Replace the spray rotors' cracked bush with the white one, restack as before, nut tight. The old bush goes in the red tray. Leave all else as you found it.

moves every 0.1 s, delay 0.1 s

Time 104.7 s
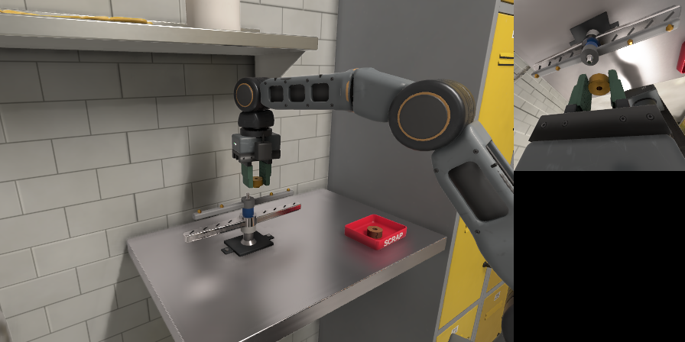C518 R498566423500600500589500545030e561521368

R491501506500484500500
R493502505500488500500
R496501503
hold
hold
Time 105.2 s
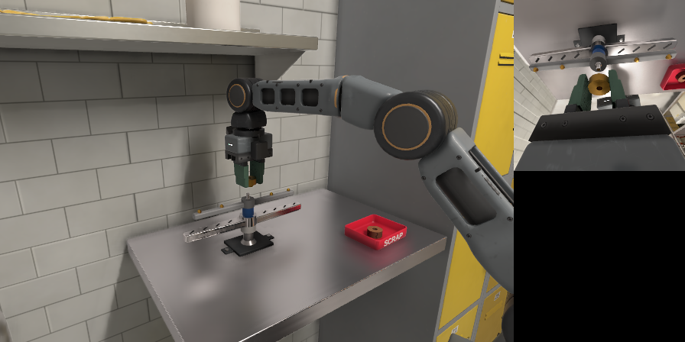C518 R495567425500600500580500560030e558524370

hold
R498504502500497500500
R496508504500495500500
R497507503
hold
hold
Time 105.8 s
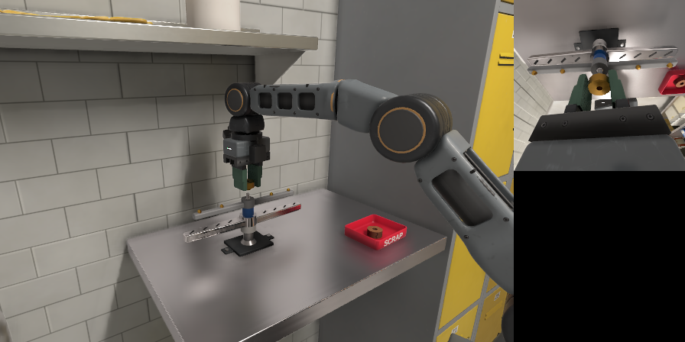C518 R494569426500600500577500564030e557525371

hold
R500503500
R501507500
R501509500
R500508500
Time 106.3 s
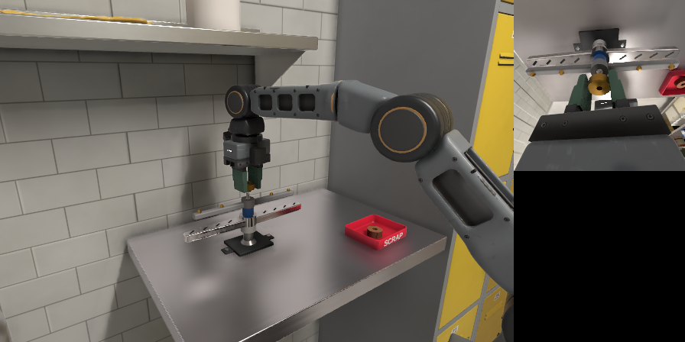C518 R494571426500600500577500563030e557525371

R500507500
R500506500500502500500
R500503500500515500500
R500503500500530500500
R500503500500544500500
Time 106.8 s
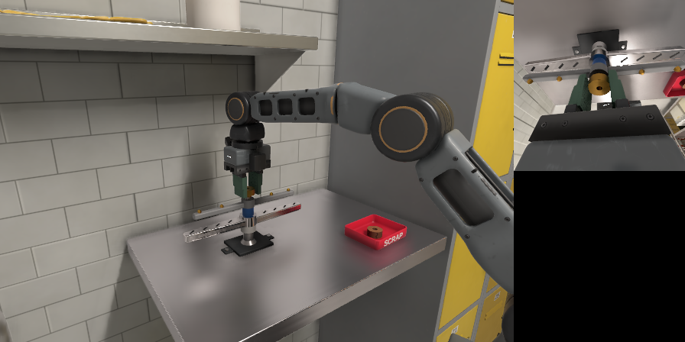C518 R494573426500600500586500551030e558525371

R500503500500552500500
R500503500500555500500
R500503500500555500500
R500503500500556500500
R500503500500556501500
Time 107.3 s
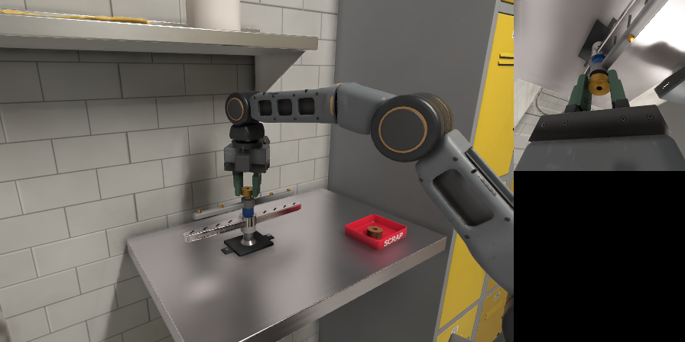C518 R494573426500600500595500468030e557525371

R500503500500556501500
R500503500500556501500
R500503500500556501500
R500503499500556501500
R500503499500555501500
